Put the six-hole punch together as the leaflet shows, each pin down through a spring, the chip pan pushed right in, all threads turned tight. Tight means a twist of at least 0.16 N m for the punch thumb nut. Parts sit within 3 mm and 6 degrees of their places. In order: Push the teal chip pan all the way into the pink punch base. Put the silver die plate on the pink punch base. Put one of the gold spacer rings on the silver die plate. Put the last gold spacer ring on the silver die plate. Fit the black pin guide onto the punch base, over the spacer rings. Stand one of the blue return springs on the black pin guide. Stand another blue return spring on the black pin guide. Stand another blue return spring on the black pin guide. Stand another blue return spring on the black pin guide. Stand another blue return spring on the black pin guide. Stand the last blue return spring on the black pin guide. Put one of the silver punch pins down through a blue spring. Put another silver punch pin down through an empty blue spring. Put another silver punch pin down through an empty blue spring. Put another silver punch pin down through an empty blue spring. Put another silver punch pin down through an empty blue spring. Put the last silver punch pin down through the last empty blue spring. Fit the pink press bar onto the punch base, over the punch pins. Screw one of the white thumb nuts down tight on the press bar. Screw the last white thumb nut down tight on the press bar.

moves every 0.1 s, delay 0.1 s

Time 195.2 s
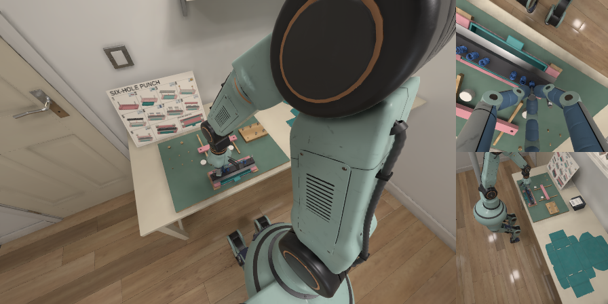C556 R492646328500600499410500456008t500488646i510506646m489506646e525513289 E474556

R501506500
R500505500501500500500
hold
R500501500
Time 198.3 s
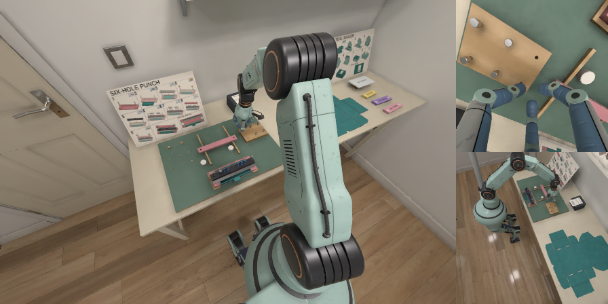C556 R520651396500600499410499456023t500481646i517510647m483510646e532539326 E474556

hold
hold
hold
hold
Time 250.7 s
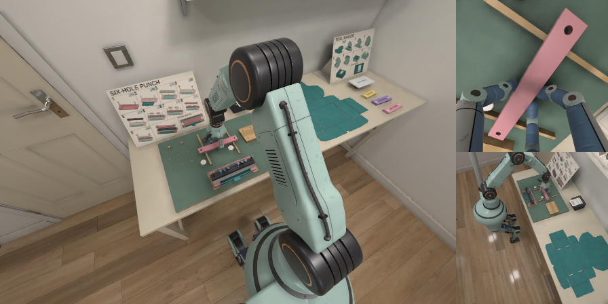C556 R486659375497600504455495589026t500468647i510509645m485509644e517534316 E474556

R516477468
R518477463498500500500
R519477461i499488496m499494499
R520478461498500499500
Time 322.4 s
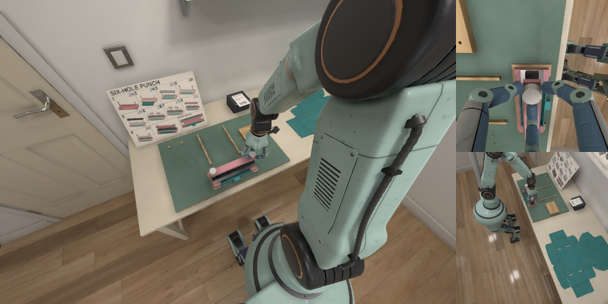C556 R528641345500600499493499400030t500478647i520512646m480512646e537511291 E474556

Rt500500499i496497500m501499500
R500500500500503500500i495497500m499500500
R500500500500514500500t500506498i496498498m505497498
R500500500500528500500t500512496i490494494m512493494
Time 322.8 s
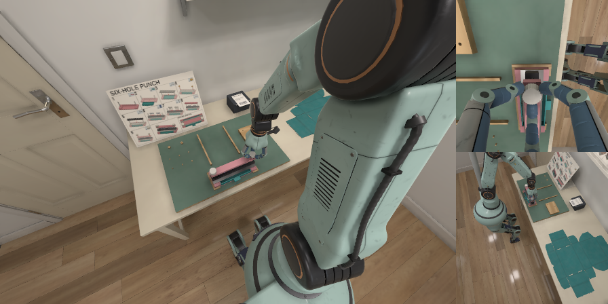C556 R528641345500600499488499401028t500478646i517510647m480512647e537511291 E474556

R500500500500543500500t500513495i487493492m515490492
R500500500500553500500m514490493
R500500500500558500500t500513494i485493492m515489492
R500499500500558500500t500514494i483492491m517488491
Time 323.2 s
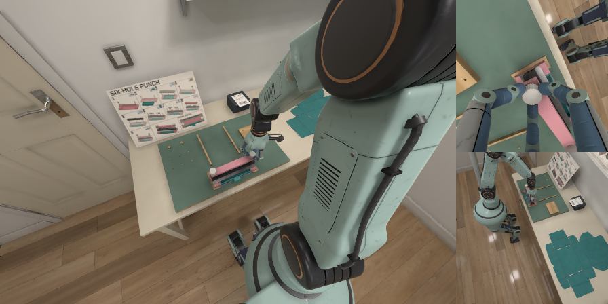C556 R528641345500600500427500431024t500481646i517509646m482512646e537511290 E474556

R500499500499558500500t500515493i481491490m518487490
R500500500499559500500
R500499500500559500500
R500499500500558500500
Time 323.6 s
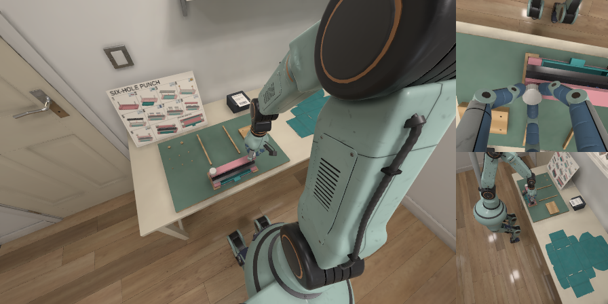C556 R528642345500600500401500513024t500481646i517509646m483511646e537511290 E474556

R500499501499559500500
R500499501499560500500
R501499501500559500500
R501499500500558500500
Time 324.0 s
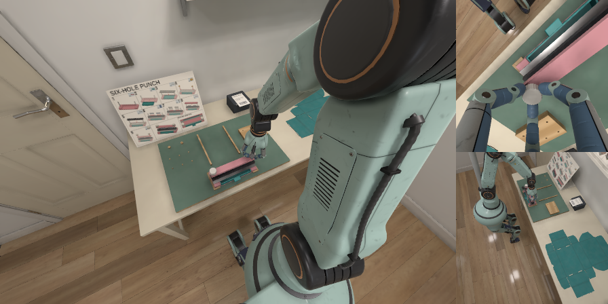C556 R528642345500600499449501586024t500481646i517509646m483511646e537511291 E474556

R501499500500558501500i480492489m516486490
R501499500500559501500
R501499500500558500500
R501499500500559500500
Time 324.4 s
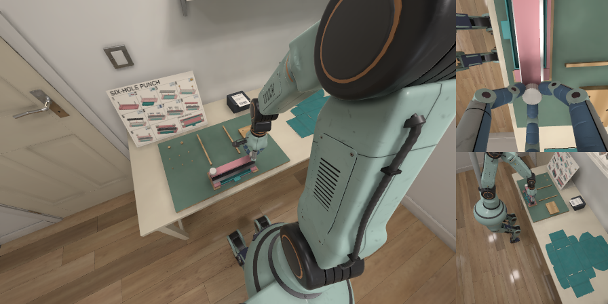C556 R528642345500600500534500594024t500481646i517509646m483511646e537511291 E474556

R501499500500559500500
R501499500500558500500
R501499500500558501500
R501499500500559501500
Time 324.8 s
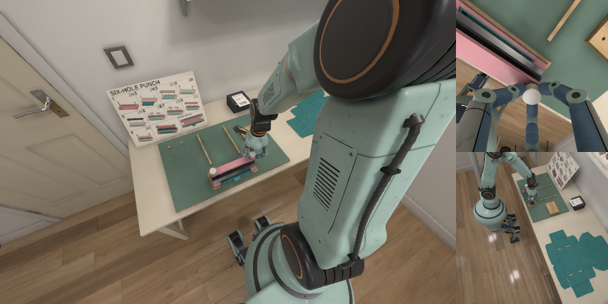C556 R528642345500600500595500532024t500481646i517509646m482510646e537511291 E474556

R501499500500559500500
R501499499500558500500
R501499499500558500500
R500499499500558500500
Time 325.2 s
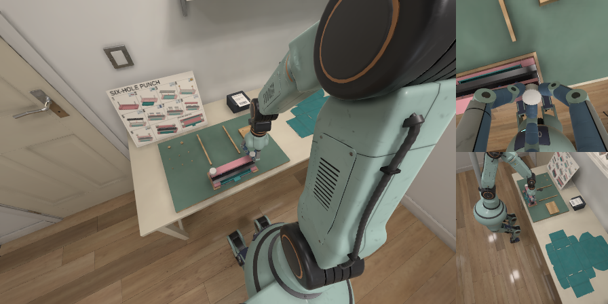C556 R528642345500600500585500447024t500480646i517509646m482510646e537511291 E474556

R500499500500548500500
R500499500500535500500
R500499500500519500500
hold
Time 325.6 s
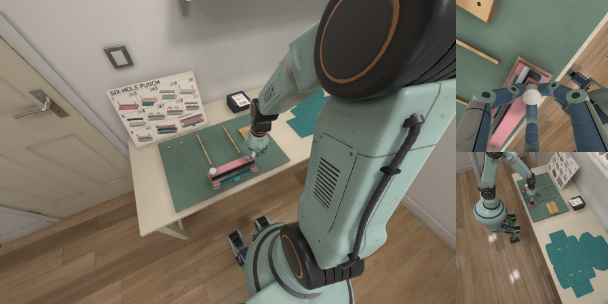C556 R528642345500600500536500407024t500481646i516510646m482510646e537511291 E474556

R500499500500501500500
hold
Rt500512495i485494493m513490493
Rt500504499i495498498m505497498
R500499500500499499500t500499500i501500500m499500500
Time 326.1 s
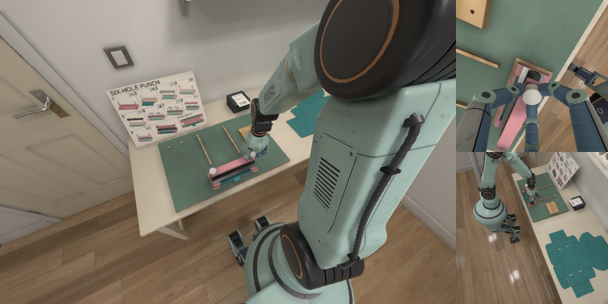C556 R528642345499600500533500406025t500480647i517510646m481510646e537511291 E474556

Rt500497500i503501500m498501500
R500500499500499500500t500496500i504502500m497502500
hold
R500500500500497500500t500498500m499500500
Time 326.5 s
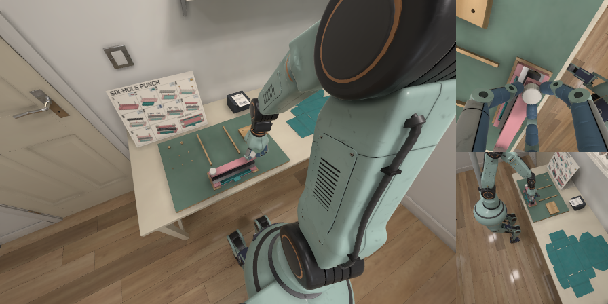C556 R528642345500600500535500406033t500476647i520512646m478512646e537511291 E474556

R500500500500486500500t500498500m499500500
R500500500500472500500i501501500
R500500500500457500500i501501500
R500500500500447500500m500501500
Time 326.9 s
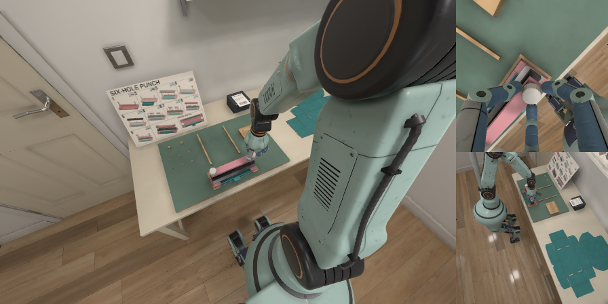C556 R528642345500600500569500428035t500474647i522513646m478512646e537511291 E474556

R500500500500443500500
R500500500501442500500
R500500500501442500500
R500500500500442500500
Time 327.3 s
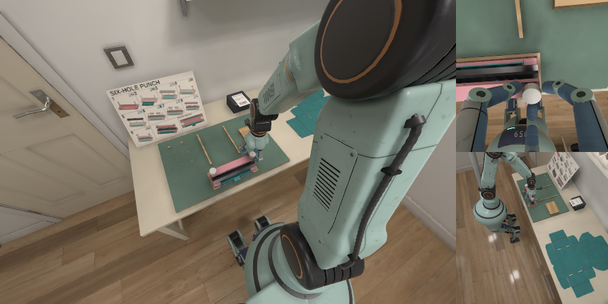C556 R528642345500600500600500507036t500474647i522513647m478513647e537511291 E474556

R500500500500441500500
R500500500500442500500
R500500500500441500500
R500500500500441500500
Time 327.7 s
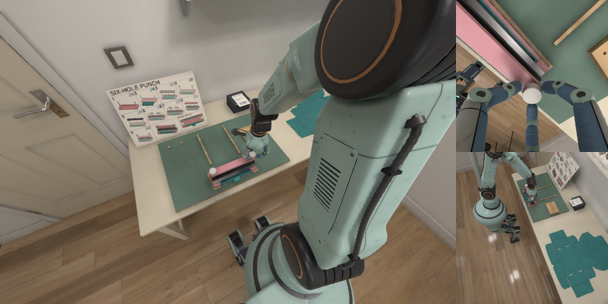C556 R528642345500600500557500582036t500474647i522513647m478513647e537511291 E474556

R500500501500441500500
R500500500500442500500
R500500500500441500500
R500500500500442500500
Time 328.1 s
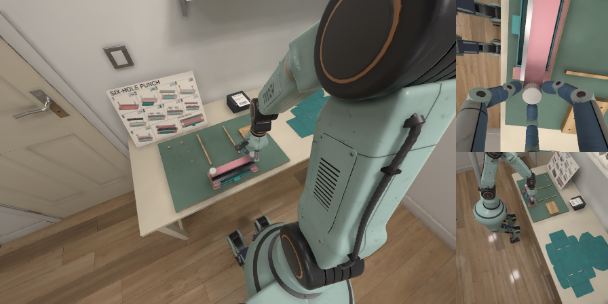C556 R528642345500600500471500596036t500474647i522513647m478513647e537511291 E474556

R500500500500442500500
R500500500500441500500
R500500500501441500500
R500500500501441500500
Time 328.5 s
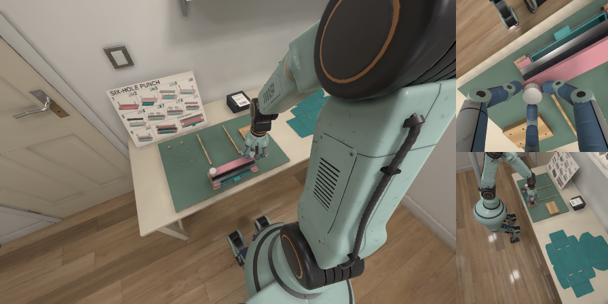C556 R528642345500600500407500537036t500474647i522513647m478513647e537511291 E474556

R500500500500442500500
R500500500500441499500
R500500500500441499500
R500500500500441500500
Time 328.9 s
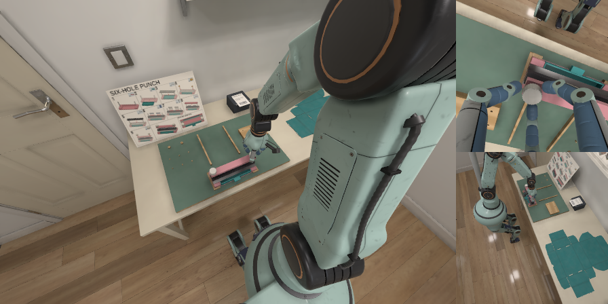C556 R528642345500600500413500451036t500474647i522513647m478513647e537511291 E474556

R500500500500442500500
R500500500501444500500
R500500500501452500500
R500500500500465500500
